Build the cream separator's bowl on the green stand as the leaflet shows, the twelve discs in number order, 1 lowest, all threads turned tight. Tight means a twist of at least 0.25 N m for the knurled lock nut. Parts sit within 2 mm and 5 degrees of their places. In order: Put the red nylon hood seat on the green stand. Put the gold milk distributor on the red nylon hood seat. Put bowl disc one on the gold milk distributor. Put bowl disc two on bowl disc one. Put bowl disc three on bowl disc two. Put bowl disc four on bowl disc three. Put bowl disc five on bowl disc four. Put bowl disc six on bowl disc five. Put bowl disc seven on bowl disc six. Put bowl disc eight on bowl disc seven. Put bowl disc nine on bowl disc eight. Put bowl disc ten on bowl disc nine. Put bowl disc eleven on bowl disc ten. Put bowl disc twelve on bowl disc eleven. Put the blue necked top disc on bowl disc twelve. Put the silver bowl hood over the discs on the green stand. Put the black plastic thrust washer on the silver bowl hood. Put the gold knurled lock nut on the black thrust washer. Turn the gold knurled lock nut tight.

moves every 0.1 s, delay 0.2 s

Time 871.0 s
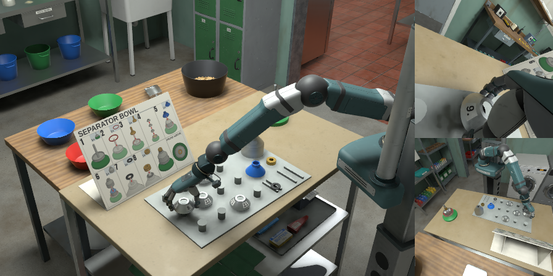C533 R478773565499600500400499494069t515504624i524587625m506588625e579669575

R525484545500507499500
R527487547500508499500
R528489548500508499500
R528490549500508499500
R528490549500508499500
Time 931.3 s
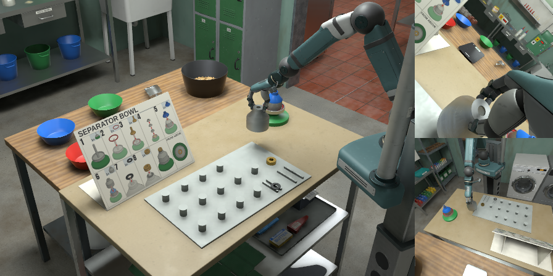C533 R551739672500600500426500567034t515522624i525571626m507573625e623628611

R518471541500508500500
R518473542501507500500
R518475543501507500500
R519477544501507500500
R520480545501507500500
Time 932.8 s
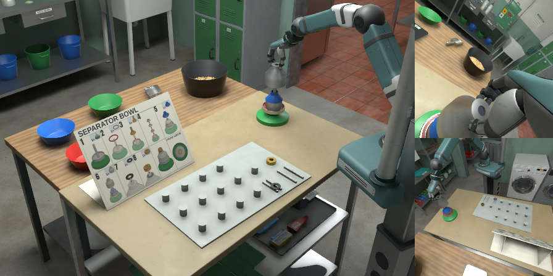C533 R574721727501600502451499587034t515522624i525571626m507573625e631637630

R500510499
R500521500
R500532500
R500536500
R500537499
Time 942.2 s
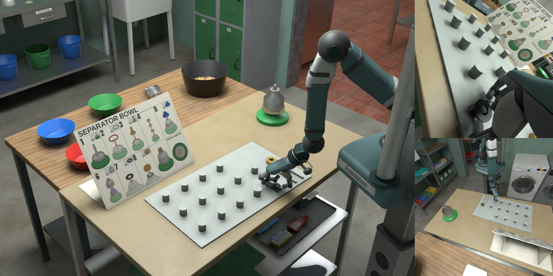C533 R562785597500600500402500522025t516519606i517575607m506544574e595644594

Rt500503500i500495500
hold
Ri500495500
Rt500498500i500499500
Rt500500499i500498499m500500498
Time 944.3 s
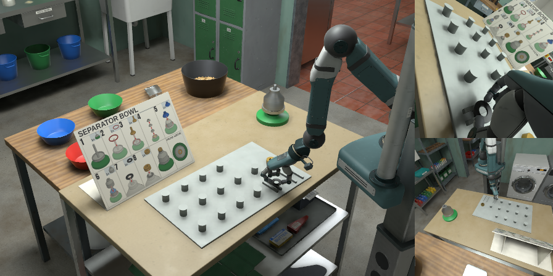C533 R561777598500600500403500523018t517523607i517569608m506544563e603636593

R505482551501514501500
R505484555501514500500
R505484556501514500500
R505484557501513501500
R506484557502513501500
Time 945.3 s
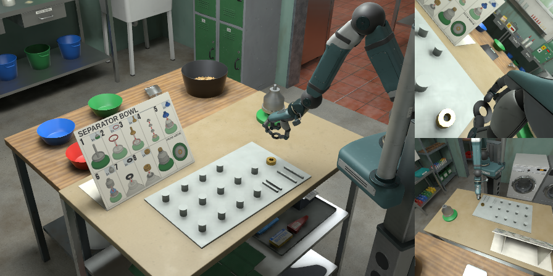C533 R566758647498600503420497560018t517523607i517569608m506545562e622627608

R506484556502509501500
R507484556502509500500
R507484556502508500500
R506485555502507500500
R506485555502507500500
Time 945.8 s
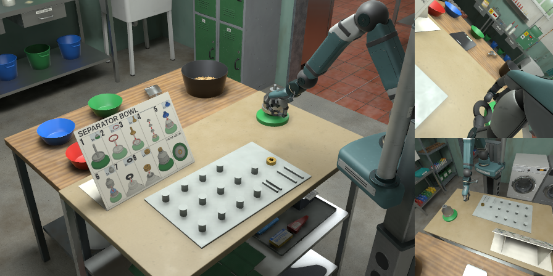C533 R568750676498600505432495573018t517523607i517569608m506545562e627629615

R506484555502507500500
R507484555502506500500
R507485554502506500500
R506489554502505501500
R505495550502505500500
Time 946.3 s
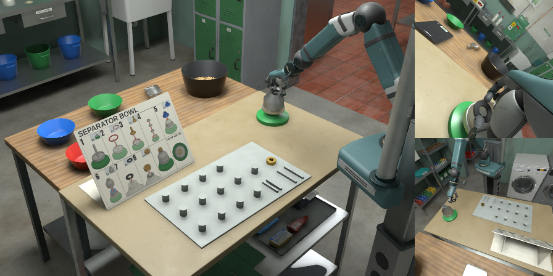C533 R572741708499600508442493581018t517523607i517569608m506545562e629635627

R504506536
R503514519501502500500
R502512507
hold
hold
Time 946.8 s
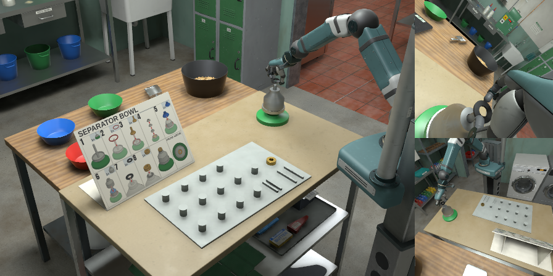C533 R573742727499600509448492585018t517523607i517569608m506545562e628643636

hold
R500501500498502501500
R500502500496505502500
R500503501494507503500
R500504501493508503500
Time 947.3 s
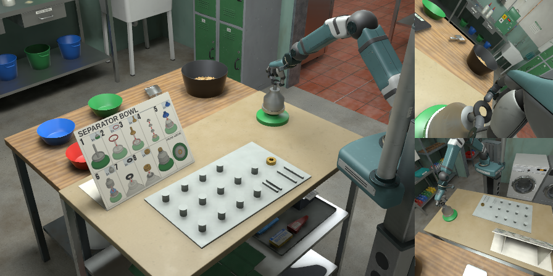C533 R574743727499600508449492585018t517523607i517569608m506545562e628643636

R500505501494507502500
R500506500495505502500
R501509500
R501510500
R500510500500500500500
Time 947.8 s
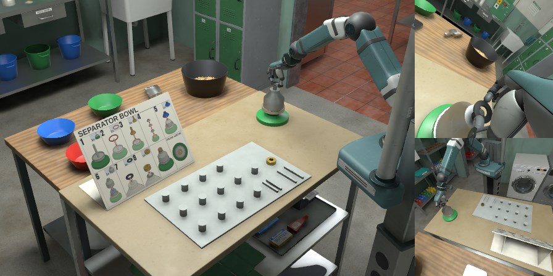C533 R573746727494600497460500592018t517523607i517569608m506545562e627646638

R500510500
R500506500
R500502500
hold
hold
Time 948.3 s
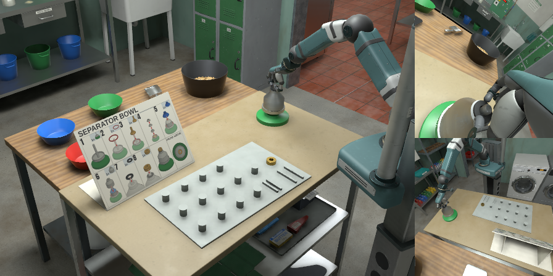C533 R573750727494600497460500592018t517523607i517569608m506545562e626648640

Rt499502500i500496500m500500501
Rt501498507i499504510m500497512
Rt499486515i500521516m499504537
Rt497476516i503535514m499538558
Rt497471509i506535508m500556550
Rt502476502i506515501m500552530
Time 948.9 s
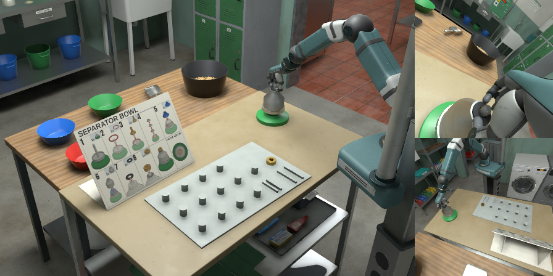C533 R573749727494600498460499592020t517520614i517570616m506541576e626648639

Rt501487499i504502500m501548516
Ri502502499m501520499
Ri501503499m501511499
Rt499499500i501503500m501505500
hold
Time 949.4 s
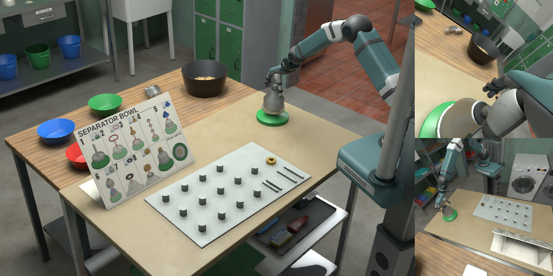C533 R573751727494600497460500592096t516489623i523604625m506603625e626648640

hold
hold
R500487500t500512501i500489500m500488500
R499475497i500488500
R493471483500497500500t500513501i500489500m500488500
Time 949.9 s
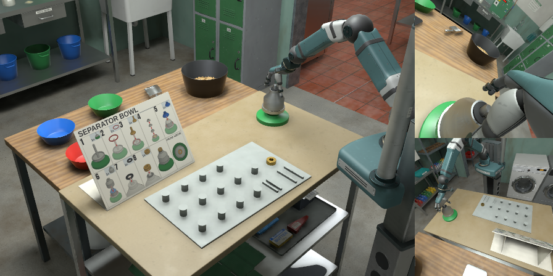C533 R573750727494600497460500592096t515488623i524604625m507607625e626648640

R487475468500494499500t500512500i500489500m500488500
R484487455500492499500t500513500i500487500m500488500
R485499448501491499500t500512500i500488500m500488500
R488508446501491499500t500502500i500500499m500499500
R490513446500491499500t500506500i500499500m500497500
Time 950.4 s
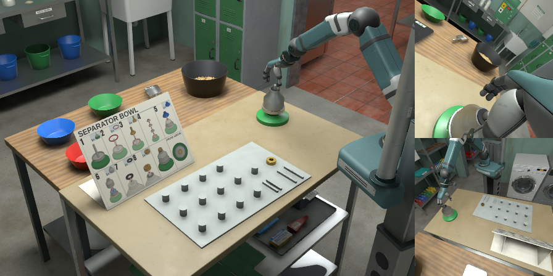C533 R569739715495600498454500589064t515507624i524585626m507587625e627638630

R491518446500491498500t500499500i500499500m500499500
R493521446500491499500t500504500i500495500m500496500
R495523447500491499500t500501500i500498500m500496500
R497525448500491499500t500503500i500499500m500499500
R497526449500491499500t500499500
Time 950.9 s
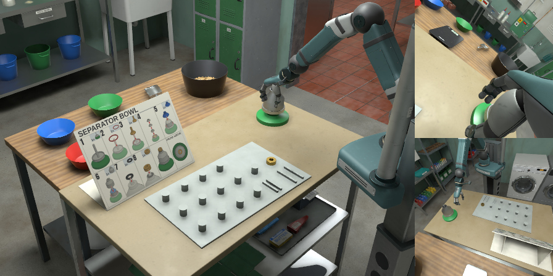C533 R564748684497600499438499578051t515514625i524579625m507581625e625631618

R497527449500491499500t500501500m500499500
R498527449500491499500t500500499
R498526449500490500500t500501500
R498526449500490499500
R497525452500490499500
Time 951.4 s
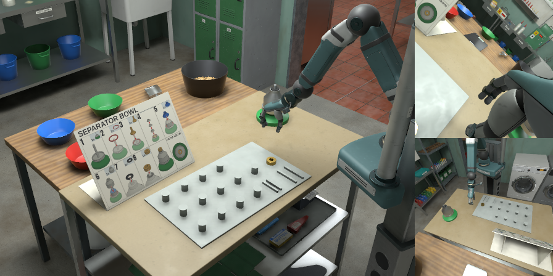C533 R563762657499600500425500567048t515515624i524579625m507579625e618632613

R497520461500491500500
R498514472500494500500t500499500
R499507485500497500500
R499502494
hold
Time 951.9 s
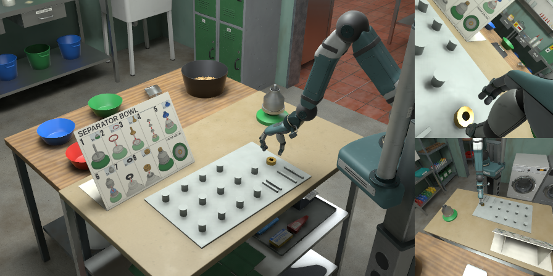C533 R562772637500600500416500554048t515515625i524579625m507579625e611636610

R500500499
R500502500
R499511502
R499520504
R499522503
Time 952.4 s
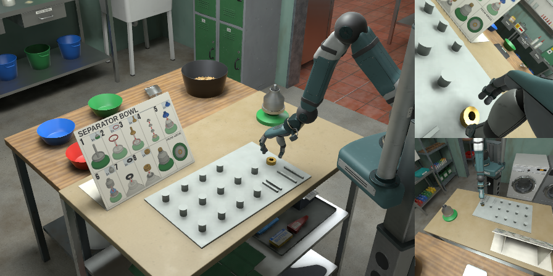C533 R562774637500600500416500554049t515515624i524579625m507579625e609637611

R500519501
R500512500
R500505500
hold
hold
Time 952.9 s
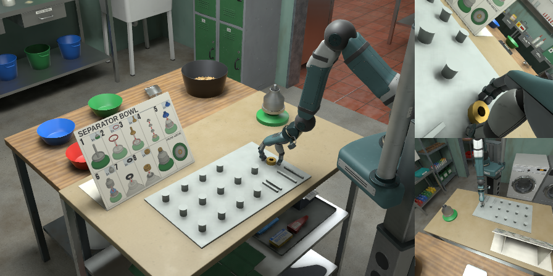C533 R562782638500600500416500554049t515515624i524579625m507579625e604644615

Rt500505500i500495500m500495500
hold
Rt500505500i500495500m500495500
Rt500504500i500495500m500495500
Rt500504500i500495500m500495500
Rt500504500i500496500m500498500
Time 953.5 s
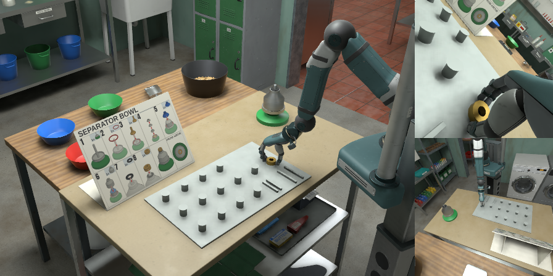C533 R562782638500600500416500554039t515519624i524573625m507574625e604644615

Rt500499500i500496500m500501500
Rt500501500i500499500m500498500
Rt501515497i499494499m500492498
Rt502527493i498489497m499487496
Rt502523493i499490497m499489496
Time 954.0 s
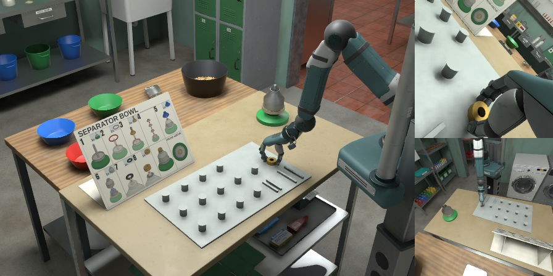C533 R562782638500600500416500554034t515521625i524569625m507571626e604644615

Rt502525492i499489496m499487495
R500499500
R500492500t501524493i498489497
R500487500i498488497
R500489500t501525492m500487495
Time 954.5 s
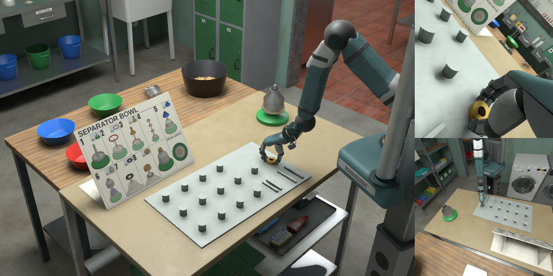C533 R562781638500600500416500554031t516523624i524569625m506570625e605643614

Rt501528491i498487497m500486495
Rt502531489i498485496m500484494
Rt502534487i498483495m500483493
R501498501
R501488503500501500500
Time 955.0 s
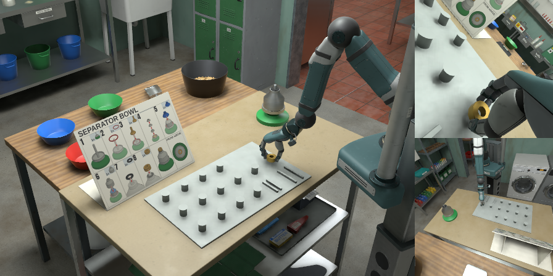C533 R562779638500600500416500554031t516523624i523568625m506570625e606641613

R501478509500502500500
R503473524500506500500
R505473539500509500500
R506475548500510500500
R507476551500510500500
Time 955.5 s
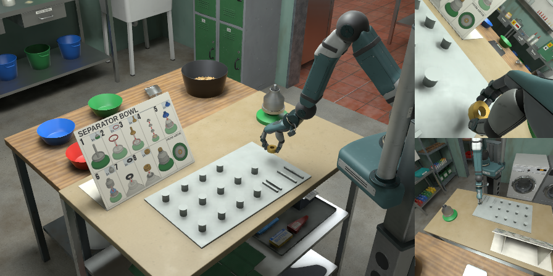C533 R563770645500600500419500559030t515524624i524568625m506571625e612636612

R507477551500510500500
R507476552500509500500
R508477552501508500500
R508477551501508500500
R508477551500508500500
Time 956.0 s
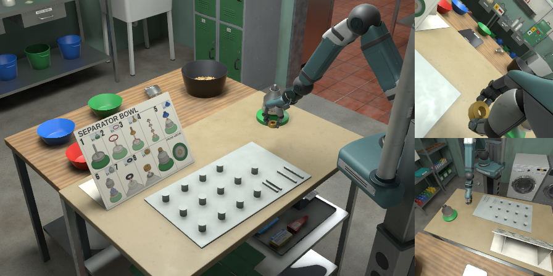C533 R566756674500600500432500574030t515524624i524568625m506571625e623632618

R508476551500508500500
R508477551501507500500
R507477551501506500500
R507477551500506500500
R508477551500506500500
